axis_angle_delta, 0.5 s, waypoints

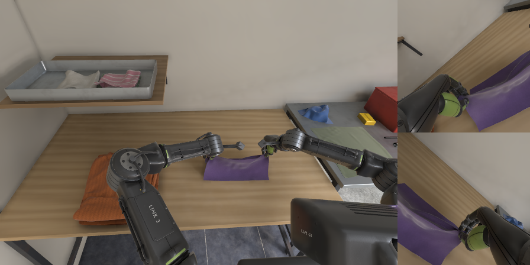R 590 -113 100, 6 0 -100, 100 6 6, 0, tips 16 44 122, 21 58 125, 3 56 124, -13 52 122, -28 53 110. L 580 134 100, 7 0 -100, -100 1 -7, 0, tips 17 -47 121, 22 -58 125, 4 -55 124, -13 -52 122, -28 -54 109. Base. Camera -49 228 777, 76 -5 -65, -5 -100 1

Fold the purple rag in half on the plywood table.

right position: 2.3 0.0 5.3; rotation: 0.04 -0.91 0.41 2.9; thumb: 0.2 2.3 -1.2; index: -0.1 -1.7 -0.7; middle: 0.1 -0.7 -0.3; ring: 0.0 0.0 0.0; little: 0.0 0.0 0.0
left position: 2.6 0.0 5.3; rotation: 0.02 -0.63 -0.78 4.4; thumb: 0.2 -2.1 -1.1; index: -0.2 1.7 -0.7; middle: 0.1 0.4 -0.2; ring: 0.0 0.0 0.0; little: 0.0 0.0 0.0
base: 0.0 0.0 0.0
